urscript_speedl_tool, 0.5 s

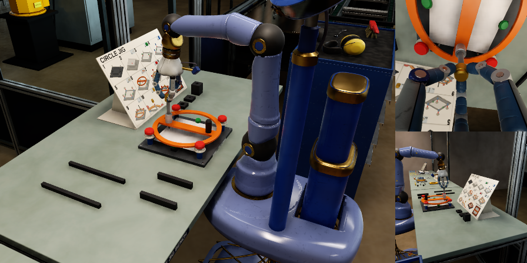R -103 583 1173, -11 99 1, -66 -6 -75, 20, tips 0 -18 147, 16 9 147, -15 9 147. Base. Camera 747, 0 53 85, 100 0 0

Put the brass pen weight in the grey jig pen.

speedl(in_tool([0.000, 0.000, 0.000, 0.00, 0.00, 0.00]), a=5)
rq_move(204)
set_thumb([0.000, -0.008, 0.001])
set_index([0.006, 0.004, 0.001])
set_middle([-0.007, 0.004, 0.001])
set_base([0.000, 0.000, 0.000])
